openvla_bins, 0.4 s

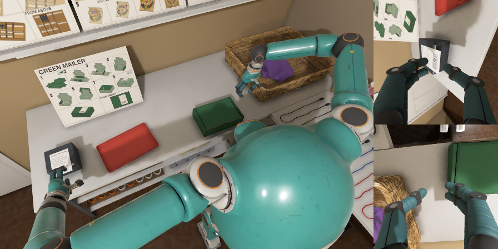R 296 -163 1087, -2 56 83, -92 31 -23, 35, tips 0 -27 146, 12 26 147, -12 26 147. L -477 202 839, -35 -25 90, 26 90 35, 30, tips 0 24 146, 12 -23 147, -12 -23 146. Base. Camera 936, 2 -56 -83

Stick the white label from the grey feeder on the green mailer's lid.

128 128 128 128 128 128 71 128 128 128 128 128 128 128 128 128 119 137 129 128 126 128 60 128 128 128 128 128 128 128 128 128 128 128 128
